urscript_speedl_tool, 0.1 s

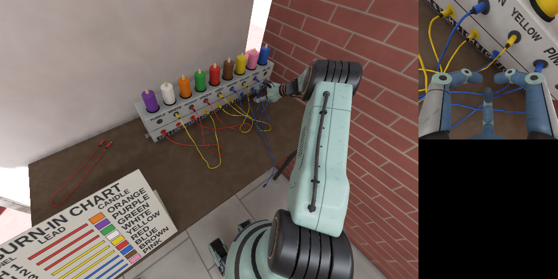R 262 614 743, -58 64 50, 65 -2 76, 24, tips 0 -20 133, 17 10 133, -18 10 133. Base. Head -28 54. Camera 711, 0 81 59, 100 0 0

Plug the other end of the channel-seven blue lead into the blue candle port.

speedl(in_tool([0.000, 0.000, 0.000, 0.00, 0.00, 0.00]), a=5)
rq_move(212)
set_thumb([0.000, 0.000, 0.000])
set_index([0.000, 0.000, 0.000])
set_middle([0.000, 0.000, 0.000])
set_base([0.000, 0.000, 0.00])
set_head([0.00, 0.00])
